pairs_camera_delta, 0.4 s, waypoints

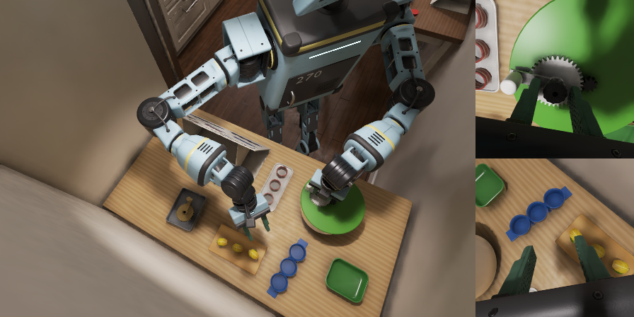R 64 230 819, 31 79 53, -89 44 -13, 50. L 292 124 903, 7 41 91, 83 49 -28, 37. Base. Camera 1047, -7 -41 -91

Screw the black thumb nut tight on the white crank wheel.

R: position x=+0 y=+0 z=+0 | L: position x=+0 y=+0 z=-1 rotation rx=-3.3 ry=-20.2 rz=-44.2 | base forward=+0 left=+0 turn_left=+0.0
